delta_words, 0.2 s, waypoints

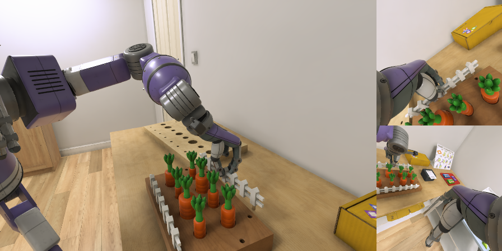R -315 109 296, 0 100 0, 84 0 -55, 96, tips 15 -12 123, 21 106 124, 4 106 125, -13 107 122. L 81 284 454, 0 100 0, -93 0 -38, 6, tips 15 -36 124, 24 -58 125, 7 -58 125, -11 -43 56. Base. Camera 391, -2 32 95, 100 5 0

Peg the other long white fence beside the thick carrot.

L down 3 cw 4 close 6t500489497i499505498m500505498r500500500 B500500500
